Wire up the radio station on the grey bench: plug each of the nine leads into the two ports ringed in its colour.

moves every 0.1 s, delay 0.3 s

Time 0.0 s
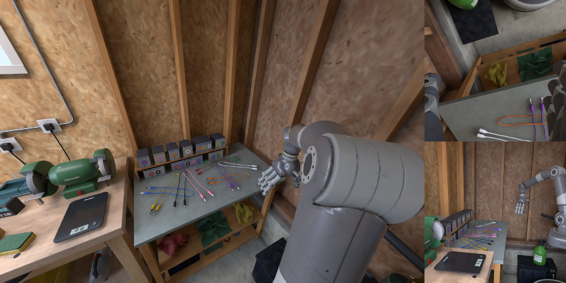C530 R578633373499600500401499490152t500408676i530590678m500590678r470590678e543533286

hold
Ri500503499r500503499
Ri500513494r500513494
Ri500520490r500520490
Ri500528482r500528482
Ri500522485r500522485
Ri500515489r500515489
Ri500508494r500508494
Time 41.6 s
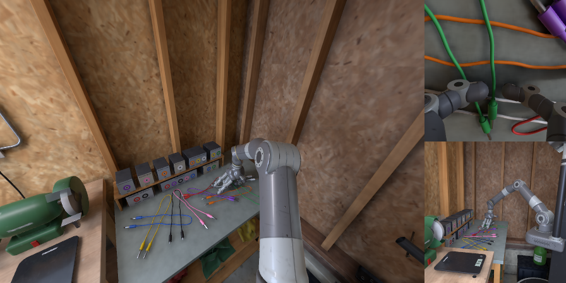C530 R530681420495600505407497463017t500479658i530625656m500519660r470625657e541561332

hold
Rt500501500
hold
R500500501
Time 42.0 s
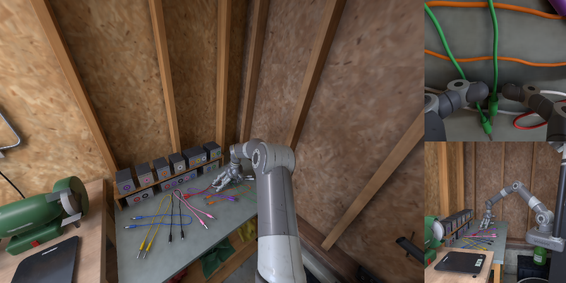C530 R528682424495600505407497463017t500479658i530625657m500519660r470625657e540564334

R498500503
R497500506
R497500507
R497501506
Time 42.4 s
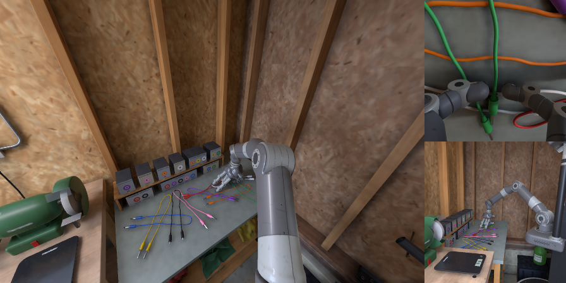C530 R528682424495600505407498463016t500480658i530624657m500519660r470625657e540564334

R498501503
Rt500500501
Rt500499501
Rt500505500m500495500
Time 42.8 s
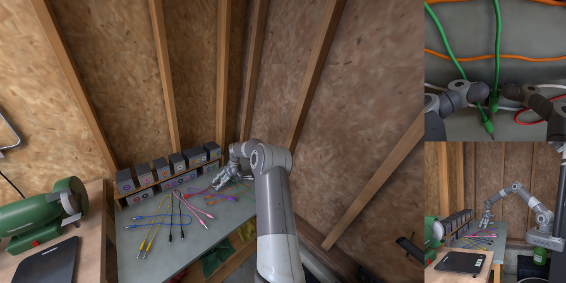C530 R527682427495600505407497463016t500480658i530624657m500519660r470625657e539566336

hold
Rm500495500
R500501501t500504500m500501500
Rt500504500
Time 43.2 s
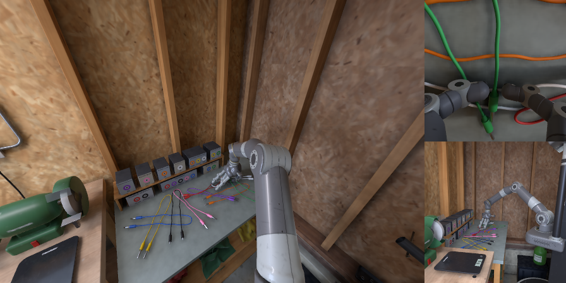C530 R527682427495600506407498463015t500480658i530624657m500518660r470625657e539566336

hold
Rt500504500
Rt500504500
Rt500504500
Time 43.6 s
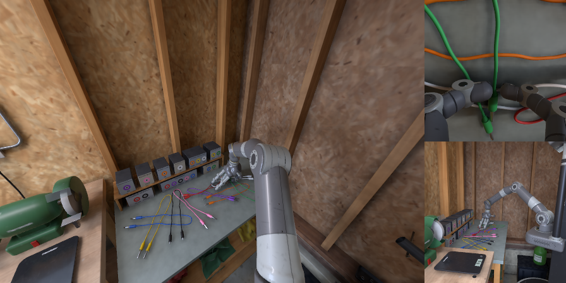C530 R527681427495600506407498463009t500485658i530624657m500517660r470625657e539566336

Rt500501498m500495498r500499501
Rt500505496i500494505m500487494r500494505
Rt500509493i500493506m500480489r500493506
Rt500510494i500493506m500483490r500492506
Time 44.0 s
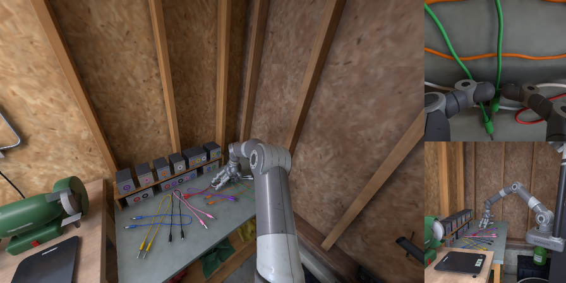C530 R527681427495600506407498463007t500488658i530624657m500518660r470625657e539566336

Rt500511494i500492506m500484491r500492506
R501496500i500492506r500492506
R501489500i500492506m500483491r500492506
R498483502t500511494i500492505m500482490r500492505
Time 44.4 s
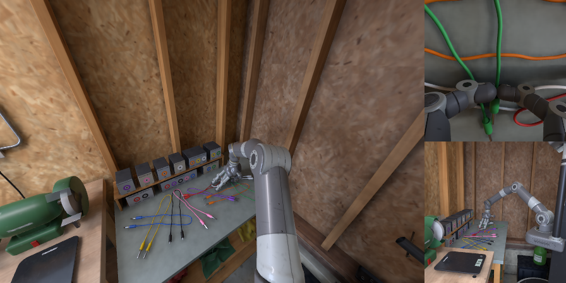C530 R527682427495600505407497463000t500489656i530619662m500512658r470620661e539567336

R493480504499498500500t500511493i500492505r500492505
R485484509496494500500t500512493i500492505m500482489r500492505
R474492517493491500500i500492504r500492505
R468500521493489500500i500494503r500492505
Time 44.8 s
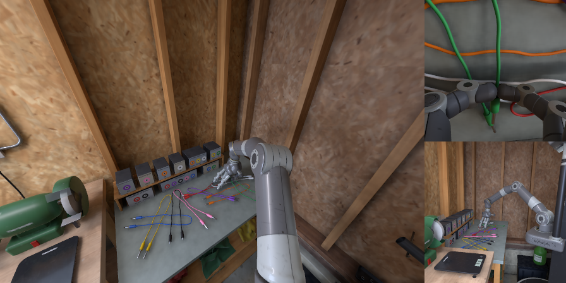C530 R527677427495600506407497463000t500490657i530610669m500512659r470611667e539565335

R469504520494490500500m500481489r500492504
R477505516495493500500i500496502
R485505514
R492504510t500512492i500496502m500481488r500497501
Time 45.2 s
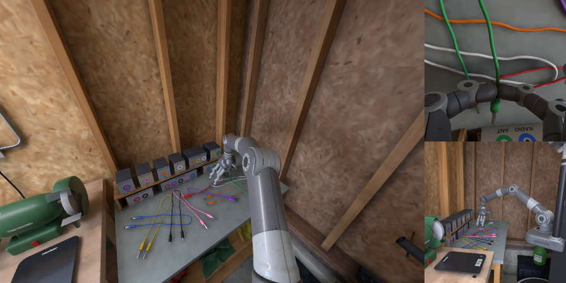C530 R516673433494600497413493452000t500490657i530600674m500512659r470602673e534575342

hold
hold
hold
R499495505503498502500
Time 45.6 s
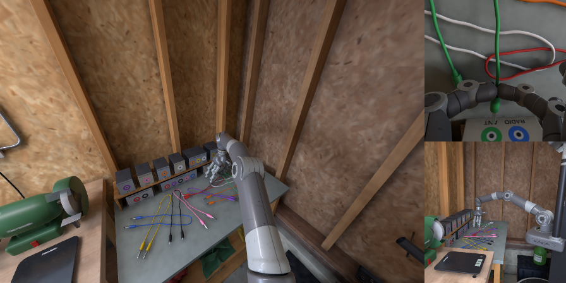C530 R509675439495599492416491447000t500490658i530597676m500512659r470596676e528588349

R498492510505497503500t500511493i500499500m500483490
R498495509504498502500t500510494m500485491
R498501507t500509495m500487493
R497503506501499501500t500508495
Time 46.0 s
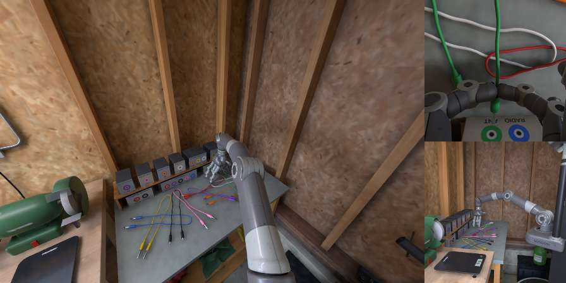C530 R509674440494600493417491446000t500490658i530595676m500512659r470594676e528587349

R497501505502499502500m500488493
R498500503503500502500m500489494
R498499502504500503500t500507496
R499498502503499502500
